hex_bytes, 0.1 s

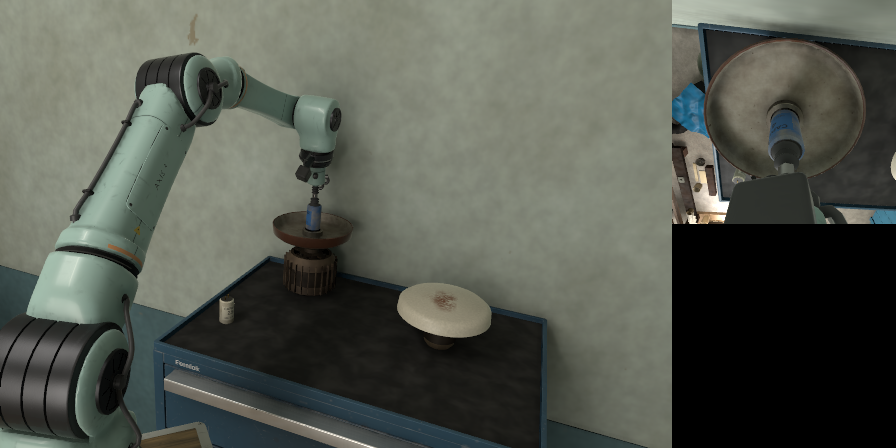R -18 367 1142, 2 99 11, 100 -2 -2, 0. Camera 567, 3 34 94, 100 -8 0

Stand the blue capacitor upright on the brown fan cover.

7FF7FC81F800800800FFF
